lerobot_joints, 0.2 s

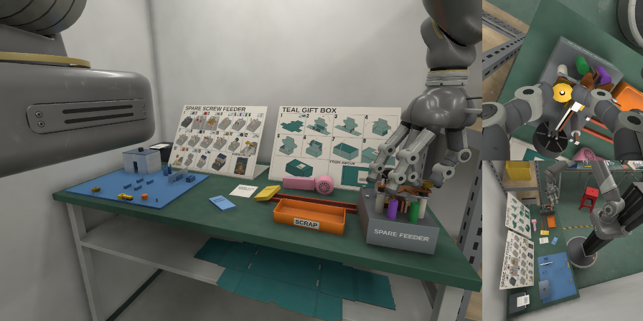R joints 63 53 24 84 -41 58 -166, 489 -467 954, 0 0 -100, -50 87 0, 19, tips 0 -22 175, 30 95 176, 0 19 178, -30 94 176. Torso joints 870. Base. Camera -99 -325 1130, 87 40 -27, 42 -91 -1
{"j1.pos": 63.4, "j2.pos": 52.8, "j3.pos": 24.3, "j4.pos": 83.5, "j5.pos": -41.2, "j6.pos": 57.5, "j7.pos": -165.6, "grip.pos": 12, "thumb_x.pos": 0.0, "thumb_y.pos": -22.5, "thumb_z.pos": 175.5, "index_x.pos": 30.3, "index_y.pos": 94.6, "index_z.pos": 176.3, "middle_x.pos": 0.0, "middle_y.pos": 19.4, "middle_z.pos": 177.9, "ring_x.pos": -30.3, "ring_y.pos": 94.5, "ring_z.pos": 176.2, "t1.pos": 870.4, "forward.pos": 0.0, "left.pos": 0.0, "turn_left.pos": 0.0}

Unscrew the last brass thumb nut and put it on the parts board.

{"j1.pos": 63.7, "j2.pos": 52.8, "j3.pos": 24.7, "j4.pos": 83.7, "j5.pos": -41.5, "j6.pos": 57.3, "j7.pos": -167.4, "grip.pos": 2, "thumb_x.pos": 0.0, "thumb_y.pos": -11.6, "thumb_z.pos": 171.8, "index_x.pos": 30.3, "index_y.pos": 94.5, "index_z.pos": 176.4, "middle_x.pos": 0.0, "middle_y.pos": 3.2, "middle_z.pos": 171.6, "ring_x.pos": -30.3, "ring_y.pos": 95.0, "ring_z.pos": 176.4, "t1.pos": 870.5, "forward.pos": 0.0, "left.pos": 0.0, "turn_left.pos": 0.0}
